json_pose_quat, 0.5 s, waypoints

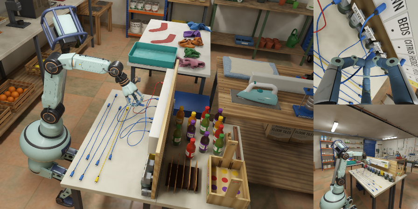R 548 8 223, 56 -4 -83, 35 -89 28, 0, tips 0 -9 133, 4 3 130, -8 7 134. Base. Camera 792 -1214 1165, -9 79 -60, 98 17 8
{"arm": {"position": [0.548, 0.008, 0.223], "rotation": [0.088, 0.931, 0.215, 0.281], "gripper": 0.000, "thumb": [0.000, -0.009, 0.133], "index": [0.004, 0.003, 0.130], "middle": [-0.008, 0.007, 0.134]}, "base": [0.000, 0.000, 0.000]}

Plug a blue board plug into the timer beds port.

{"arm": {"position": [0.610, 0.019, 0.227], "rotation": [0.084, 0.922, 0.238, 0.294], "gripper": 0.006, "thumb": [0.000, 0.006, 0.123], "index": [-0.010, -0.006, 0.118], "middle": [0.011, -0.006, 0.116]}}
